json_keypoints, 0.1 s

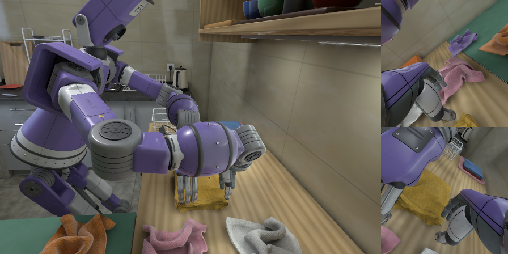R 510 -306 95, -1 -9 -100, 8 99 -9, 35, tips 15 22 124, 21 72 125, 4 72 125, -12 72 121. L 380 -303 92, 0 -10 -100, 3 99 -10, 56, tips 15 -12 125, 21 -82 125, 4 -83 126, -13 -83 121. Base. Camera 333 -838 528, 11 92 -38, 99 -10 4
{"right": {"points": [511.0, -294.7, 214.7, 508.1, -332.7, 97.7, 512.2, -278.4, 92.7], "thumb": [15.4, 22.2, 124.4], "index": [20.9, 72.0, 125.3], "middle": [3.9, 71.8, 125.5], "ring": [-12.3, 71.7, 121.3]}, "left": {"points": [380.1, -291.8, 211.4, 380.9, -265.6, 88.3, 378.6, -340.8, 95.5], "thumb": [14.8, -11.8, 124.6], "index": [20.8, -82.3, 125.3], "middle": [3.7, -82.6, 125.7], "ring": [-12.6, -83.0, 121.4]}, "base": [0.0, 0.0, 0.000]}

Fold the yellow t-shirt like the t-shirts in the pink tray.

{"right": {"points": [510.1, -298.3, 217.8, 504.6, -334.1, 100.2, 513.0, -280.0, 96.2], "thumb": [15.3, 21.5, 124.5], "index": [20.8, 72.0, 124.7]}, "left": {"points": [382.0, -279.4, 211.4, 383.3, -237.3, 87.1, 380.1, -343.2, 96.8], "thumb": [14.8, 6.2, 124.6], "index": [20.8, -97.3, 126.3], "middle": [3.7, -99.6, 125.7], "ring": [-12.6, -98.0, 121.4]}, "base": [-0.1, 0.0, 0.000]}
